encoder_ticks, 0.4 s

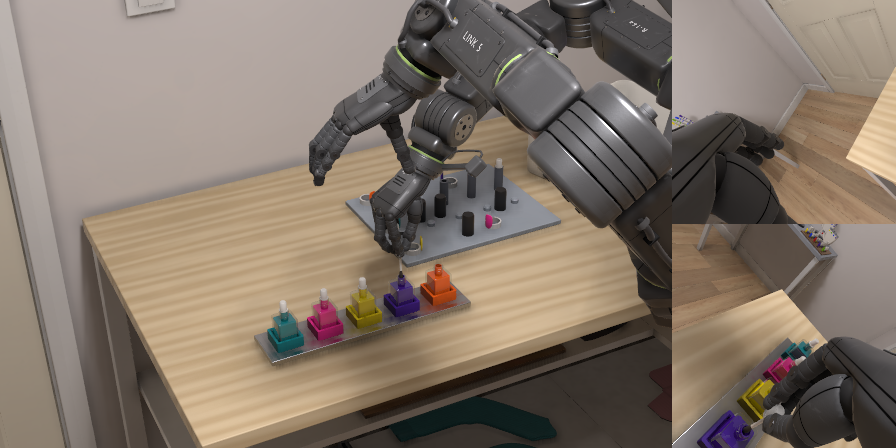R joints 105 44 -118 112 86 -34 13, 495 -83 120, 0 0 -100, 55 83 0, 3, tips 13 30 105, 20 45 106, 5 46 105, -8 35 50, -18 34 45. L joints 166 45 -131 117 105 -81 78, 433 217 412, 0 0 -100, -93 -38 0, 81, tips 13 10 103, 18 -89 104, 3 -90 105, -11 -90 102, -24 -88 86. Torso joints 685. Base. Camera 34 1256 993, 33 -80 -51, -93 -36 -4
3248,2549,704,3317,3027,1666,2197,3,13,30,105,20,45,106,5,46,105,-8,35,50,-18,34,45,3937,2560,555,3382,3237,1123,2934,81,13,10,103,18,-89,104,3,-90,105,-11,-90,102,-24,-88,86,685,0,0,2048

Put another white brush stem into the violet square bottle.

3202,2542,687,3303,2966,1701,2219,0,13,37,103,19,41,105,5,43,103,-8,34,51,-17,34,45,3937,2561,555,3383,3237,1123,2935,81,13,10,103,18,-89,104,3,-90,105,-11,-90,102,-24,-88,86,686,0,0,2048
